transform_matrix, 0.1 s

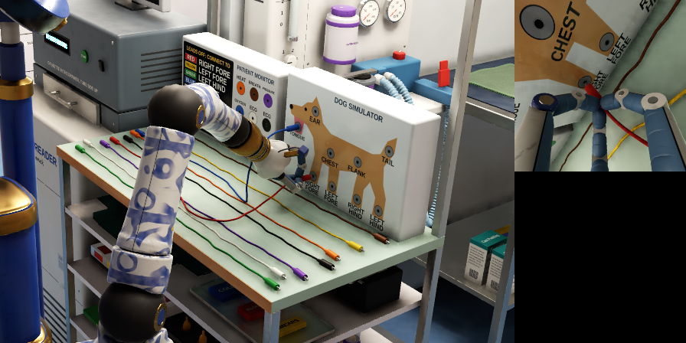R 634 260 52, 77 0 -64, -64 -1 -77, 4, tips 0 -9 132, 9 4 133, -9 4 133. Base. Camera -536 -1068 842, 57 72 -40, 80 -60 5
matrix: 0.003 -0.638 0.770 0.634 -1.000 -0.008 -0.002 0.260 0.008 -0.770 -0.638 0.052; gripper: 0.004; thumb: 0.000 -0.009 0.132; index: 0.009 0.004 0.133; middle: -0.009 0.004 0.133
base: 0.000 0.000 0.000

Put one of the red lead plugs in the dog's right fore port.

matrix: 0.002 -0.637 0.771 0.639 -1.000 -0.007 -0.003 0.260 0.008 -0.771 -0.637 0.053; gripper: 0.001; thumb: 0.000 -0.010 0.132; index: 0.006 0.004 0.132; middle: -0.007 0.004 0.132
